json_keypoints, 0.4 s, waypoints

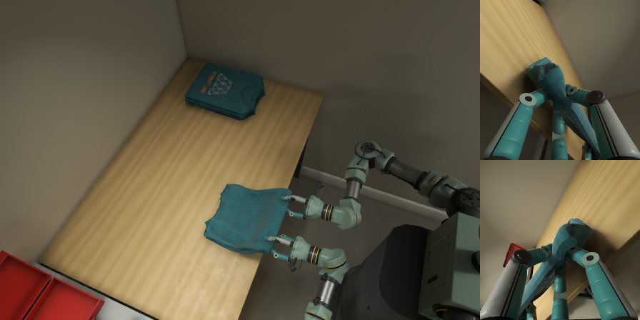R 610 -91 114, 98 -1 -19, -19 0 -98, 6, tips 0 -15 148, 7 5 147, -9 6 148. L 611 82 117, 98 0 -19, 19 0 98, 4, tips 0 12 148, 5 -8 146, -6 -7 145. Base. Camera 520 492 1297, 23 -49 -84, -92 -39 -3
{"right": {"points": [491.9, -90.1, 137.3, 612.2, -90.8, 127.5, 607.2, -90.7, 101.5], "thumb": [0.0, -14.8, 147.7], "index": [6.7, 4.9, 147.5], "middle": [-8.8, 5.9, 148.0]}, "left": {"points": [493.0, 82.2, 139.4, 613.1, 82.0, 128.7, 608.5, 82.0, 104.8], "thumb": [0.0, 12.3, 148.0], "index": [4.6, -7.7, 146.3], "middle": [-6.2, -7.0, 145.4]}, "base": [0.0, 0.0, 0.000]}

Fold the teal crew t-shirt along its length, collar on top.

{"right": {"points": [491.1, -90.9, 180.5, 611.0, -90.7, 169.3, 607.5, -90.7, 149.6], "thumb": [0.0, 0.8, 140.0], "index": [-12.1, -6.7, 134.8], "middle": [10.5, -5.8, 135.4]}, "left": {"points": [492.3, 82.7, 182.2, 612.2, 82.4, 171.3, 608.8, 82.3, 151.7], "thumb": [0.0, -5.3, 139.1], "index": [-10.0, 5.8, 135.3], "middle": [7.2, 4.2, 136.0]}, "base": [-0.5, -0.1, 0.000]}
